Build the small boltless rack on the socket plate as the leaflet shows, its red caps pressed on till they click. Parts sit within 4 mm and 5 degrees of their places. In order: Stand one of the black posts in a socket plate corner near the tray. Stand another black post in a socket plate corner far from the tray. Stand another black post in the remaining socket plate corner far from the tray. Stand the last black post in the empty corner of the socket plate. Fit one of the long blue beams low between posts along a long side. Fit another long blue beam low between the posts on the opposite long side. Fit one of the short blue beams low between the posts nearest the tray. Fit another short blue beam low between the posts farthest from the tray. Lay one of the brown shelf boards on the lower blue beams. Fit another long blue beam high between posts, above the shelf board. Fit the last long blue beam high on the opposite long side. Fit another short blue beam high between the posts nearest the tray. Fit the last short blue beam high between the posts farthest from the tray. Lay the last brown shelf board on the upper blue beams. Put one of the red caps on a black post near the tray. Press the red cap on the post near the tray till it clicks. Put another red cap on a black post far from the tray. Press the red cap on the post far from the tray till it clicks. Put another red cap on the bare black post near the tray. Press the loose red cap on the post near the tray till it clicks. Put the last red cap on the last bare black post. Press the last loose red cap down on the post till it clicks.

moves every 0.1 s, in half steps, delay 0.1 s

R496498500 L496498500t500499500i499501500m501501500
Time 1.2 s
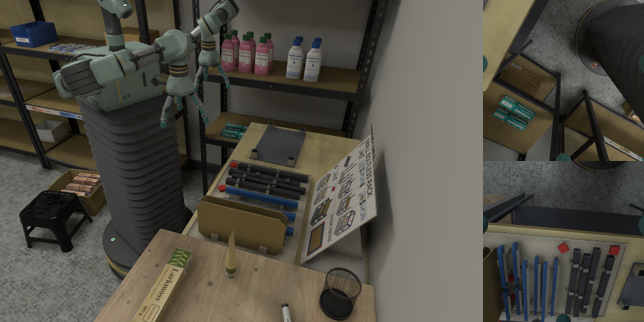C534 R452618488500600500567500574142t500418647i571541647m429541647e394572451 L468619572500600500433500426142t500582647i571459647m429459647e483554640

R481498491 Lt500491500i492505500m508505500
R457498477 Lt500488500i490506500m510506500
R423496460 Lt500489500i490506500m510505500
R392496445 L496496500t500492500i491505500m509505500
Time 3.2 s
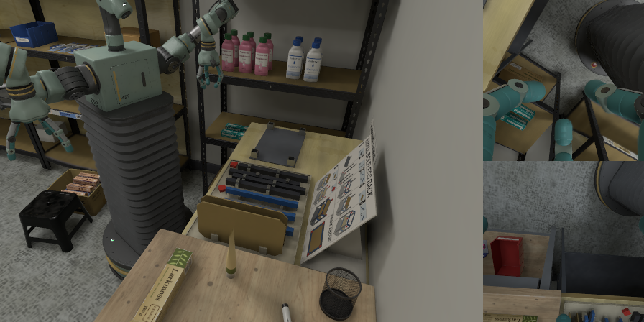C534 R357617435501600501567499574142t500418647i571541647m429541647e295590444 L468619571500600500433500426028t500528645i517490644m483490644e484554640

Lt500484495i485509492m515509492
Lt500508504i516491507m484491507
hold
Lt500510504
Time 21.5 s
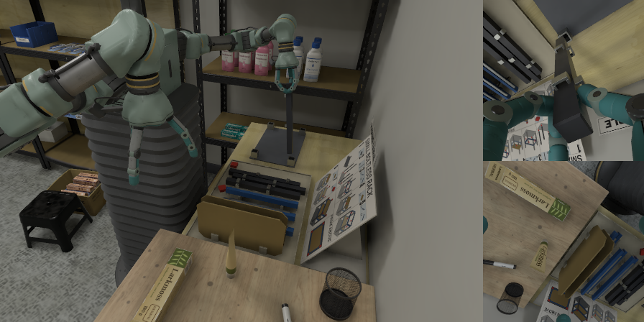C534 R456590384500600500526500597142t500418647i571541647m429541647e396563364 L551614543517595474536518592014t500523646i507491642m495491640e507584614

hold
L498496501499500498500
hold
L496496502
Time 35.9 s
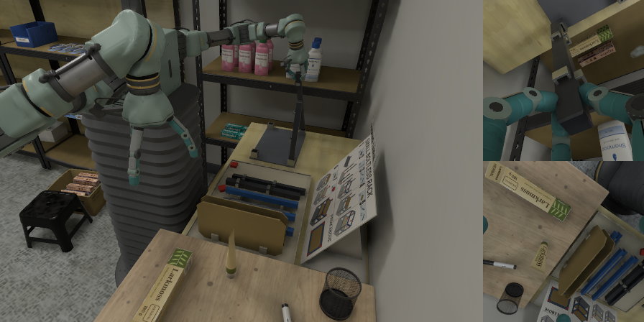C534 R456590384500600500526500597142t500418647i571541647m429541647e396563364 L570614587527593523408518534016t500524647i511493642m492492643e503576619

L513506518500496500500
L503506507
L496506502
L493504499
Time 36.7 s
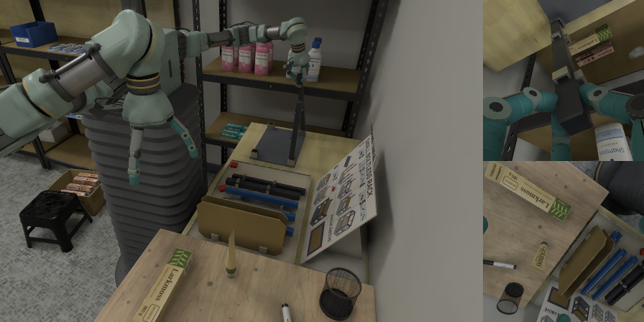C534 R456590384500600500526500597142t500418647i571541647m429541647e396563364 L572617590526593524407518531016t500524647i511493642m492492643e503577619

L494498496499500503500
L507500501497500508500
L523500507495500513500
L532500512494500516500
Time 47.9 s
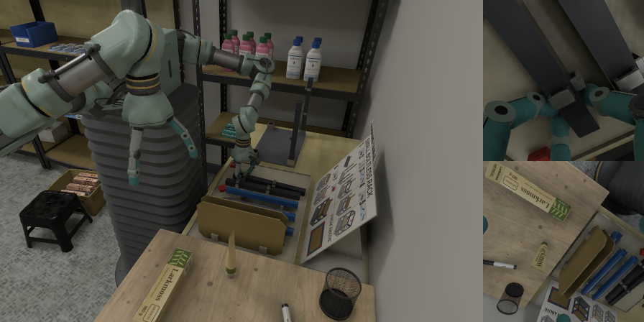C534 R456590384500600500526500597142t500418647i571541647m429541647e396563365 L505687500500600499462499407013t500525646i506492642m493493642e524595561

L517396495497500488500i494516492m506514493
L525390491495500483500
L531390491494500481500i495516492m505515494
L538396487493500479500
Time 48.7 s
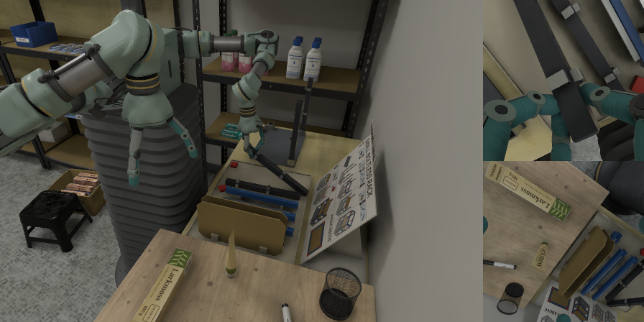C534 R456590384500600500526500597142t500418647i571541647m429541647e396563365 L518652495519598492462500407013t500525646i506493642m494493642e525569563

L569420474490500478500i497517493m502515495
L575426471490500478500
L580434469491500480500t500476488m501515495
L586440466493500479500
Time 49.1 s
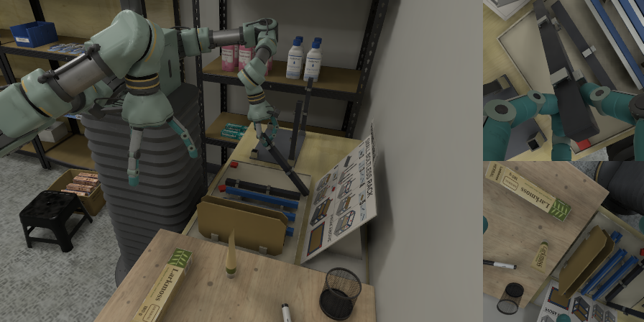C534 R456590384500600500526500597142t500418647i571541647m429541647e396563365 L531638490531594487462500407013t500526646i507493643m493493642e524560563

L589444469493500479500i497517493m500516496
L584434493495500485500
L579422524
L578412564501500502500
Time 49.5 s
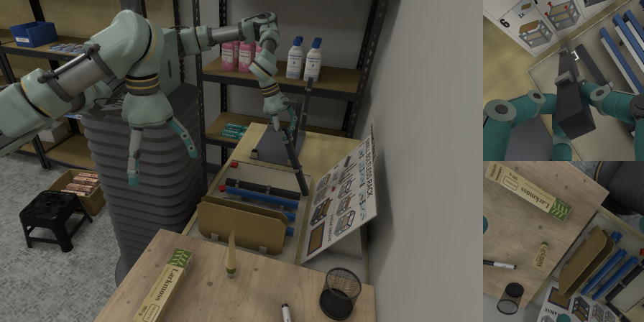C534 R456590383500600500526500597142t500418647i571541647m429541647e396563365 L547627485541590484462501407014t500526646i507494643m493494642e523555565

L581418593507500510500
L578428616512500517500
L572440628513500520500
L563450636514500522500
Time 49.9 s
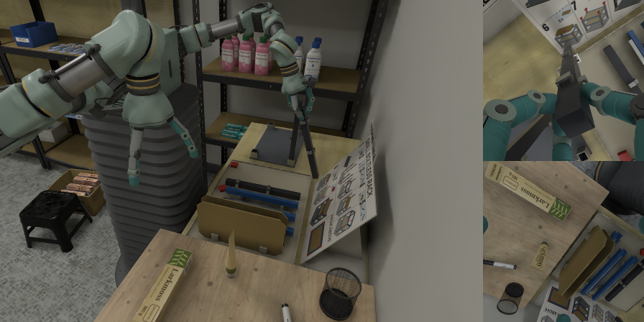C534 R456590384500600500526500597142t500418647i571541647m429541647e396563365 L561613502534593488462502407014t500526646i507494643m493494643e519548577

L552460641517500523500
L539468647517500523500
L525474651518498525500
L510480655518498525500
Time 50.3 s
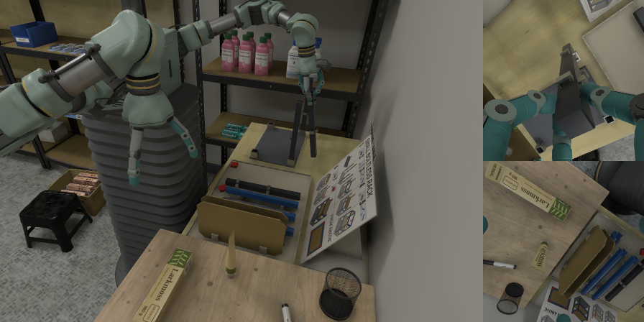C534 R456590383500600500526500597142t500418647i571541647m429541647e396563365 L570607527520598498462506408014t500526646i507494643m493494643e515544587

L497486657520496526500
L486492657519496524500
L476498653520494526500
L464506651518494527500
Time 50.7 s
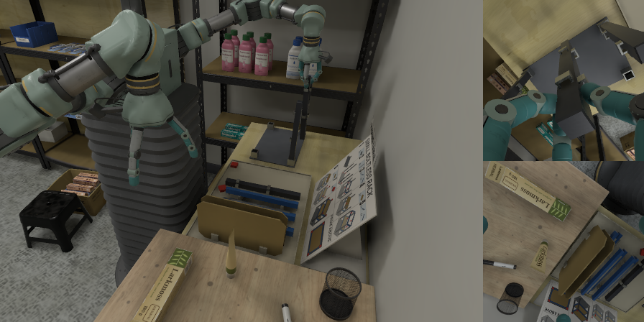C534 R456590384500600500526500597142t500418647i571541647m429541647e396563365 L569605555504599509463510408014t500526646i507494643m493494643e511542596

L454512647518494527500t500475487i498516494m500515495e480510548
L445520642518492527500e481528556
L442524631518492527500e484538553
L447532602518492525500e493534534
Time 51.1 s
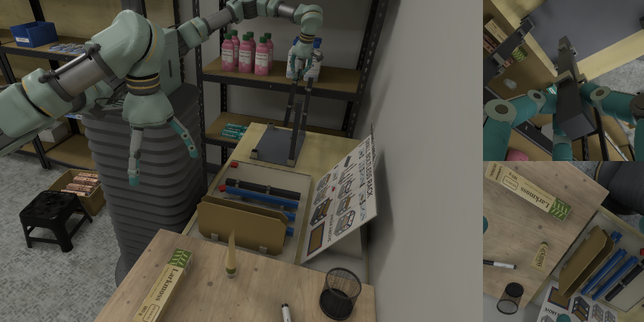C534 R456590384500600500526500597142t500418647i571541647m429541647e396563364 L561608581487597519465514407014t500526646i507494643m493494643e506546607

L458532573514494522500e501530517
L475522537510496513500
L489508514
L496498500
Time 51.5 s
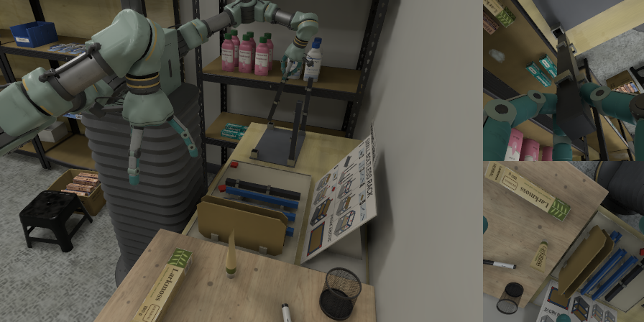C534 R456590384500600500526500597142t500418647i571541647m429541647e396563365 L554613594475593526466517407014t500526646i507494643m492494643e505549610

hold
L496496500501500502500
hold
hold
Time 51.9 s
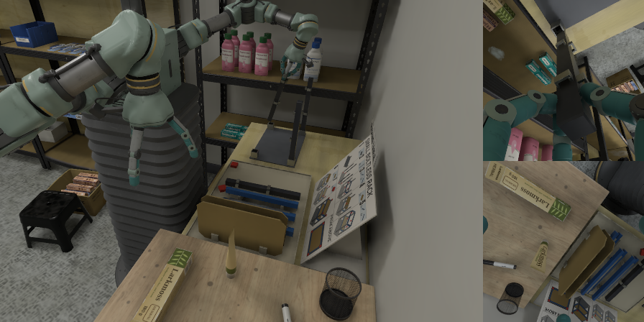C534 R456590384500600500526500597142t500418647i571541647m429541647e396563364 L554613594475593526466517407014t500526646i507494643m492494643e506549610

L506512513500504500500
L510524522500506500500
L510528522
L503518512
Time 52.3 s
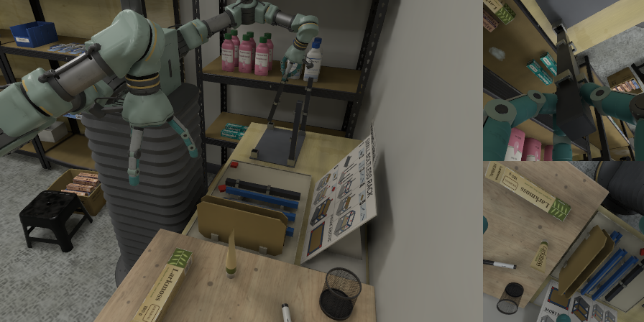C534 R456590384500600500526500597142t500418647i571541647m429541647e396563364 L555616596475593527464517408014t500526646i507494643m492494643e506551610

L501508502500502500500
L498504496
L500502491
L503500488
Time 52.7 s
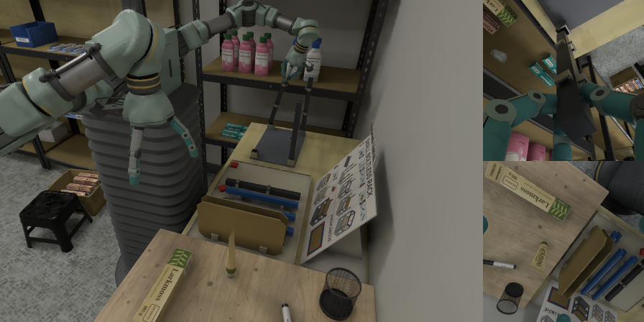C534 R456590384500600500526500597142t500418647i571541647m429541647e396563365 L556619597475593527463517409014t500526646i507494643m492494643e507553610

L504498485
L504498485
L497498497497500497500
L486496513491500495500
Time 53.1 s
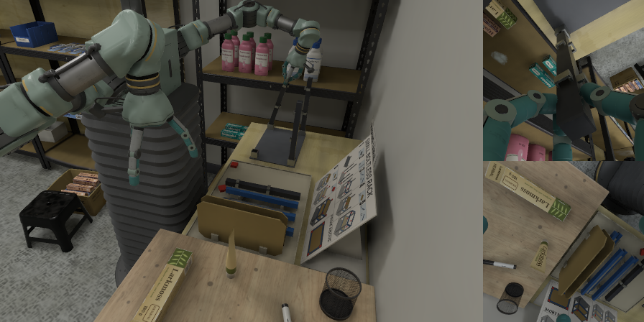C534 R456590384500600500526500597142t500418647i571541647m429541647e396563364 L557619594475593527463517409014t500526646i507494643m492494643e508553608

L474496531485500491500
L468496541482500488500
L465498548480500485500
L462500552478498486500
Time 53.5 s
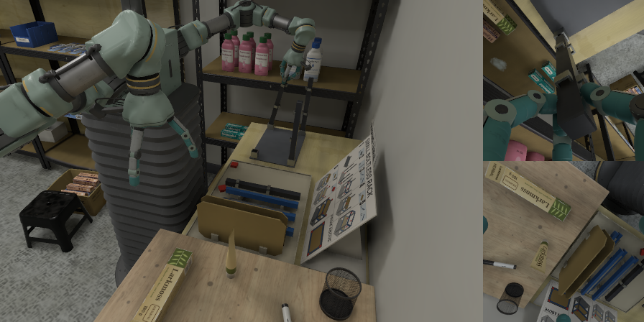C534 R456590384500600500526500597142t500418647i571541647m429541647e396563365 L553620599481596519464511408014t500526646i507494643m492494643e499555620

L462500552479498487500
L462504552480500489500
L467512545484500489500
L473516538488500492500
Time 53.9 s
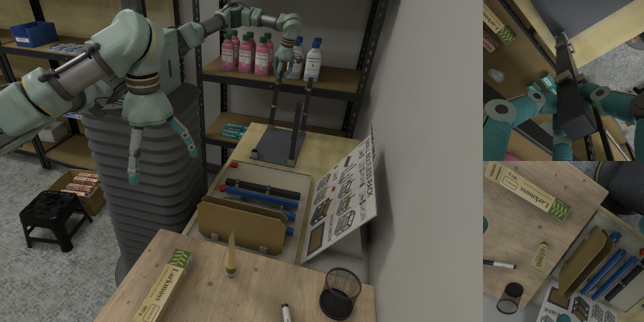C534 R456590384500600500526500597142t500418647i571541647m429541647e396563365 L547621608489599507465503406014t500526646i507494642m492494643e487560632

L484518523
L490516511
hold
hold
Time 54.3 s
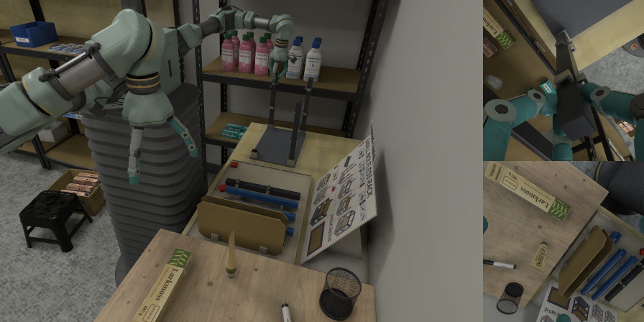C534 R456590384500600500526500597142t500418647i571541647m429541647e396563364 L545624612492600503465500406014t500526646i507494643m492494643e484563635

hold
L496498502
hold
L496500502t500480491i497509496m503508496
Lt500493498i500504499m500504499
L497502499t500501500i501500500m499500500
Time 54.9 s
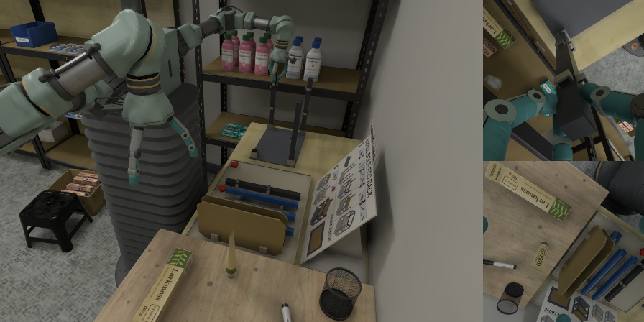C534 R456590384500600500526500597142t500418647i571541647m429541647e396563365 L545625612492600503465500406014t500526646i506493642m492493643e484564635

Lt500503500i502499500m498500500
L498502501t500503499i504499500m497499500
Lt500503499i504498500m496498500
Lt500504500i513495502m486494502
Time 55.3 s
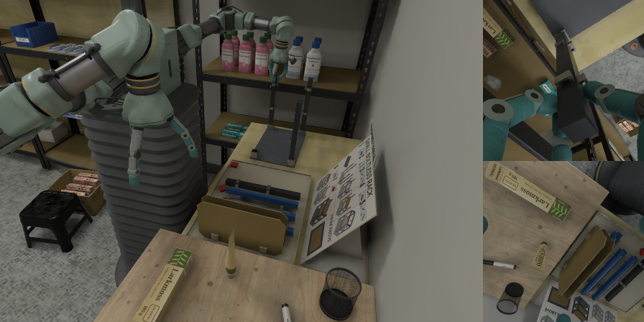C534 R456590384500600500526500597142t500418647i571541647m429541647e396563364 L545625612491600503465500406021t500530646i509492642m490492643e484564635

Li513495503m487494503
Lt500500501i512495503m489495503
Lt500497500i507497502
L497496499t500496500m497499501
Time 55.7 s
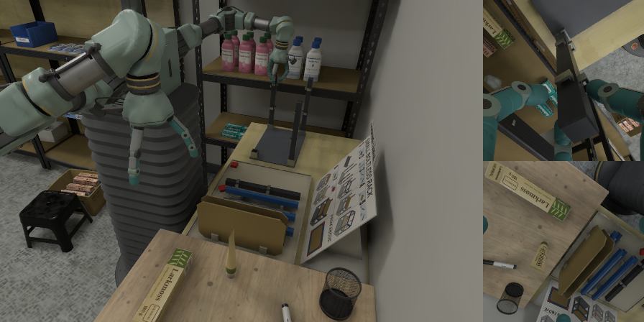C534 R456590384500600500526500597142t500418647i571541647m429541647e396563364 L545625612491600503465500406040t500531646i522486645m477486646e484564635

L497496497t500497500
Li501500501
hold
hold
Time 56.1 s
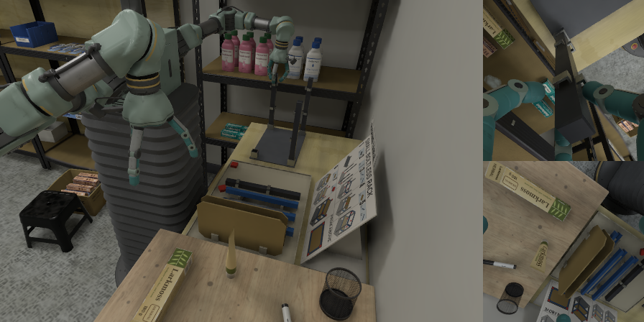C534 R456590384500600500526500597142t500418647i571541647m429541647e396563364 L545625611491600503465500406040t500528646i524486646m476486646e484564635

hold
hold
hold
L496468502
